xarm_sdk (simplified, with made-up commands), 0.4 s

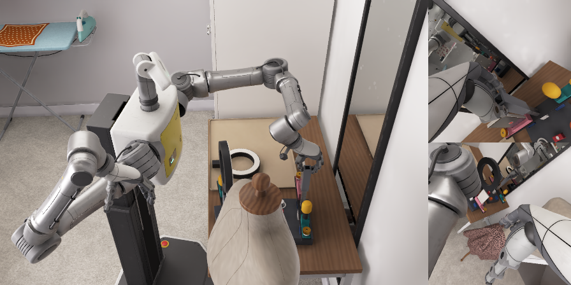R 129 -428 570, -3 -22 -97, 76 63 -17, 104, tips 9 -10 133, 25 112 135, 7 113 135, -11 113 131. L 628 52 328, -2 17 -99, -99 -15 0, 22, tips 15 -31 134, 26 -70 135, 7 -70 135, -11 -46 60. Base. Camera 588 -1190 1515, -19 73 -65, 98 22 -4
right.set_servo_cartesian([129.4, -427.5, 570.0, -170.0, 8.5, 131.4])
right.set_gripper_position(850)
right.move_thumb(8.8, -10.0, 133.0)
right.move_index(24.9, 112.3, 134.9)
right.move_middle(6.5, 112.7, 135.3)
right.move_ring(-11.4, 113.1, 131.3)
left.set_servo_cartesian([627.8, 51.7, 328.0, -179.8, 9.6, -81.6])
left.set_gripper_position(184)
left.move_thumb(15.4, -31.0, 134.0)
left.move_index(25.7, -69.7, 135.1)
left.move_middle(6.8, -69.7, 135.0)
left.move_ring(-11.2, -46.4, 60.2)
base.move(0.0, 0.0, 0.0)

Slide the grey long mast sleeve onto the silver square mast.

right.set_servo_cartesian([129.4, -427.4, 570.0, -169.9, 8.5, 131.4])
right.move_thumb(8.8, -9.9, 133.1)
right.move_index(24.9, 112.2, 134.9)
right.move_middle(6.5, 112.7, 135.4)
right.move_ring(-11.4, 113.0, 131.4)
left.set_servo_cartesian([626.8, 50.3, 261.5, -179.7, 9.3, -81.1])
left.set_gripper_position(64)
left.move_thumb(16.2, -48.2, 128.8)
left.move_index(24.6, -61.3, 132.6)
left.move_middle(5.9, -60.8, 131.9)
left.move_ring(-11.2, -46.4, 60.1)
